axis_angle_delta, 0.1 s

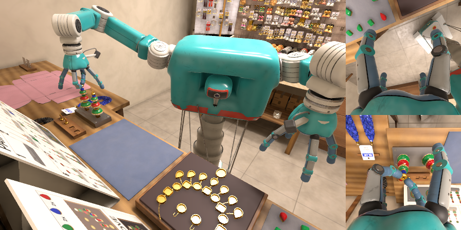R 315 -504 119, 0 0 -100, 94 34 0, 10, tips 0 -12 110, 75 0 122, 0 11 111, -76 0 122. L 485 202 120, -1 0 -100, 0 -100 0, 126, tips 0 73 123, 73 0 123, 0 -73 123, -73 0 123. Base. Camera 893 -3 431, -83 -20 -53, -25 97 3

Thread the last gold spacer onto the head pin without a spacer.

right position: 0.0 0.0 0.0; gripper: 5.4; thumb: 0.0 -3.3 1.6; index: -0.2 0.0 0.1; middle: 0.0 3.4 1.6; ring: 0.2 0.0 0.1
left position: 0.0 0.0 0.0
base: 0.0 0.0 0.0
